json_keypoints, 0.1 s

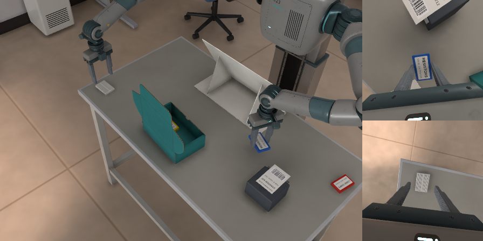R 690 -581 77, 0 0 -100, -100 0 0, 81. L 473 191 69, 0 0 -100, 90 -43 0, 54. Base. Camera 1396 643 1285, -48 -47 -75, -71 71 1
{"right": {"points": [689.6, -581.3, 197.1, 740.1, -581.0, 77.1, 638.9, -580.6, 77.1]}, "left": {"points": [473.3, 190.4, 189.0, 506.7, 174.8, 68.9, 439.7, 206.5, 69.0]}, "base": [0.0, 0.0, 0.000]}

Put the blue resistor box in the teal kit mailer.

{"right": {"points": [690.5, -581.8, 196.1, 740.9, -581.3, 76.1, 639.7, -581.0, 76.2]}, "left": {"points": [515.0, 151.8, 208.1, 541.9, 131.5, 88.0, 487.7, 172.8, 88.2]}, "base": [0.1, 0.0, 0.000]}
